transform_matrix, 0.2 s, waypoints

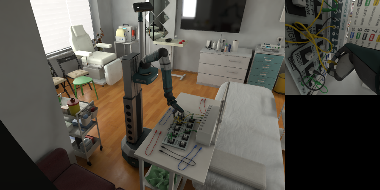R 513 -371 966, 10 -75 -65, 99 16 -4, 0, tips 18 36 106, 18 57 108, 7 45 63. Base. Camera 770 -1611 1915, -37 79 -49, 91 41 -3
matrix: -0.134 0.986 0.097 0.513 0.639 0.160 -0.752 -0.371 -0.757 -0.039 -0.652 0.966; gripper: 0.000; thumb: 0.018 0.036 0.106; index: 0.018 0.057 0.108; middle: 0.007 0.045 0.063
base: 0.000 0.000 0.000

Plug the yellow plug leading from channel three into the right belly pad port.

matrix: -0.111 0.989 0.102 0.512 0.666 0.150 -0.731 -0.372 -0.738 -0.013 -0.675 0.933; thumb: 0.019 0.048 0.100; index: 0.021 0.045 0.101; middle: 0.007 0.045 0.064
